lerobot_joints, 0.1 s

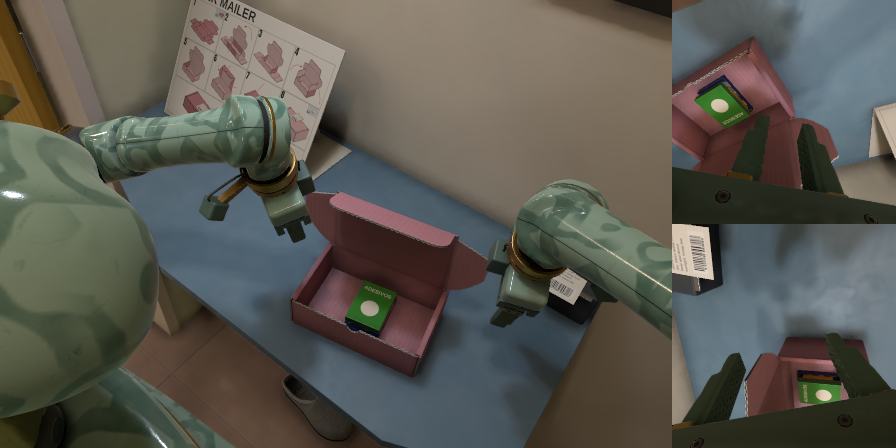R joints 119 39 -120 100 116 -70 -27, 536 -188 172, 24 11 -96, -94 -22 -26, 75. L joints 77 30 -61 116 120 -139 91, 459 114 195, 27 -3 -96, 58 80 14, 27. Torso joints 367. Base. Camera 49 -194 761, 58 34 -74, 53 -85 3
{"right_j1.pos": 119.1, "right_j2.pos": 38.8, "right_j3.pos": -120.3, "right_j4.pos": 100.0, "right_j5.pos": 116.2, "right_j6.pos": -70.1, "right_j7.pos": -26.7, "right_grip.pos": 68, "left_j1.pos": 76.6, "left_j2.pos": 30.1, "left_j3.pos": -61.1, "left_j4.pos": 115.5, "left_j5.pos": 120.2, "left_j6.pos": -139.4, "left_j7.pos": 90.7, "left_grip.pos": 25, "t1.pos": 366.8, "forward.pos": 0.0, "left.pos": 0.0, "turn_left.pos": 0.0}

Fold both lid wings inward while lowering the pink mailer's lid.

{"right_j1.pos": 118.9, "right_j2.pos": 38.7, "right_j3.pos": -120.3, "right_j4.pos": 99.9, "right_j5.pos": 116.1, "right_j6.pos": -70.0, "right_j7.pos": -26.8, "right_grip.pos": 68, "left_j1.pos": 73.2, "left_j2.pos": 34.2, "left_j3.pos": -56.9, "left_j4.pos": 116.3, "left_j5.pos": 120.1, "left_j6.pos": -139.8, "left_j7.pos": 67.4, "left_grip.pos": 34, "t1.pos": 367.7, "forward.pos": 0.0, "left.pos": 0.0, "turn_left.pos": 0.0}
